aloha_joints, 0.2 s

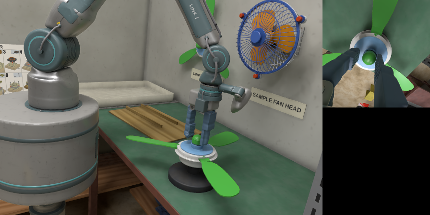R joints 30 32 115 -1 33 125, 450 -249 143, -1 0 -100, 42 -91 0, 43. Torso joints 255. Camera 34 -916 481, 36 88 -31, 93 -34 10
[0.531, 0.556, 2.007, -0.012, 0.579, 2.190, 0.48, 0.255]

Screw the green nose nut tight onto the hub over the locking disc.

[0.515, 0.561, 1.998, -0.005, 0.579, 1.676, 0.48, 0.255]
